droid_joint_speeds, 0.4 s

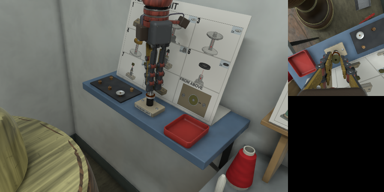R joints 1 12 27 108 0 32 -146, 512 -7 95, 0 0 -100, 57 82 0, 23. Torso joints 253. Base. Camera -24 -294 409, 74 43 -51, 52 -85 5

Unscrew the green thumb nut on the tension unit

[0.00, 0.01, 0.01, 0.00, 0.01, -0.03, -0.77, 0.71, 0.007, 0.000, 0.000, 0.000]
